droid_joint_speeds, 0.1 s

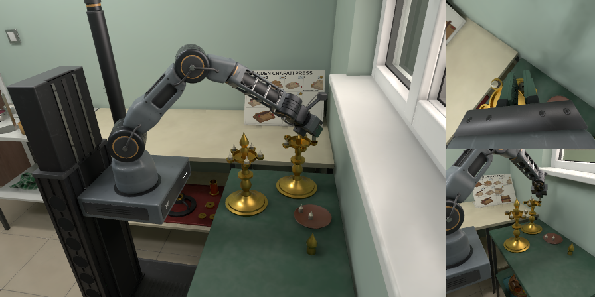R joints -20 39 86 64 22 100, 644 280 255, 51 54 -68, 72 -69 -1, 14. Torso joints 486. Base. Camera 579 -804 757, -22 85 -47, 97 22 -6

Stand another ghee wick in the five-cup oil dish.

[0.01, 0.12, 0.02, 0.33, -0.05, -0.35, 0.89, 0.001, 0.000, 0.000, 0.00]
